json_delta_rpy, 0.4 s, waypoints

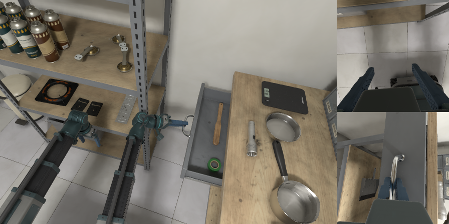R 816 -297 758, 42 -82 -39, -1 -43 90, 11. L 651 170 612, 0 0 -100, 0 -100 0, 80. Camera 223 -311 1653, 58 10 -81, 25 -97 6

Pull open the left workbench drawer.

{"right": {"position": {"x": 0.0, "y": 1.4, "z": 1.2}, "rotation": {"roll": 0.0, "pitch": 0.1, "yaw": 0.5}, "grip": 0.43}, "left": {"position": {"x": -0.2, "y": 0.3, "z": 0.4}, "rotation": {"roll": 0.0, "pitch": -0.1, "yaw": 0.0}}}
